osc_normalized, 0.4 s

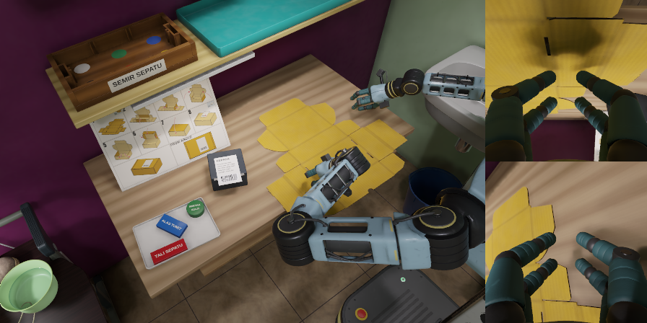R 646 -222 815, 63 34 -70, -16 -82 -54, 22, tips 19 -19 131, 19 19 131, -19 19 131, -19 -19 131. L 478 134 821, 54 0 -84, 1 100 0, 22, tips 19 19 131, 19 -19 131, -19 -19 131, -19 19 131. Base. Camera -1 688 1786, 54 -32 -78, -56 -82 -5

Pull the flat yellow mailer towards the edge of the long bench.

[0.195, 0.115, -0.037, 0.448, 0.072, -0.080, 0.61, 0.000, 0.000, 0.000, 0.000, 0.000, 0.000, 0.000, 0.000, 0.000, 0.000, 0.000, 0.000, -0.375, -0.381, -0.022, 0.001, -0.101, 0.000, 0.60, 0.000, 0.000, 0.000, 0.000, 0.000, 0.000, 0.000, 0.000, 0.000, 0.000, 0.000, 0.000, 0.000, 0.000, 0.000]
